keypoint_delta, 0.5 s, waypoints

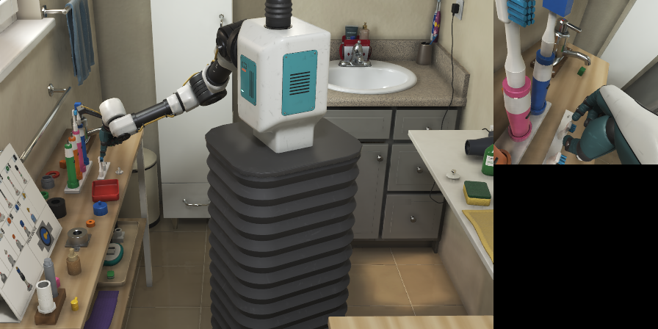R -485 960 2038, -26 97 -1, -1 1 100, 14, tips 15 26 124, 15 68 125, 6 44 74, -10 40 66, -21 39 59. Base. Camera 1040, 0 44 90, 100 0 0

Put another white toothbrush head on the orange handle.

R498504499502500508502500496t500504500i500496500m500500499r500500499l500500500 B500500499
